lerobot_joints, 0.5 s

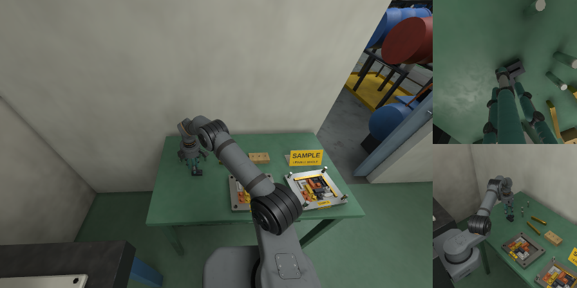R joints 0 -34 72 55 -17 63 -87, 623 272 883, -1 0 -100, 97 24 -1, 37. Torso joints 860. Base. Camera 20 166 1695, 70 -3 -72, -4 -100 0
{"j1.pos": 0.4, "j2.pos": -34.1, "j3.pos": 72.4, "j4.pos": 54.7, "j5.pos": -16.7, "j6.pos": 62.6, "j7.pos": -87.3, "grip.pos": 29, "t1.pos": 859.9, "forward.pos": 0.0, "left.pos": 0.0, "turn_left.pos": 0.0}

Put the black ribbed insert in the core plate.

{"j1.pos": 0.4, "j2.pos": -34.2, "j3.pos": 73.7, "j4.pos": 54.3, "j5.pos": -16.4, "j6.pos": 61.1, "j7.pos": -86.8, "grip.pos": 29, "t1.pos": 859.9, "forward.pos": 0.1, "left.pos": -0.1, "turn_left.pos": 0.0}
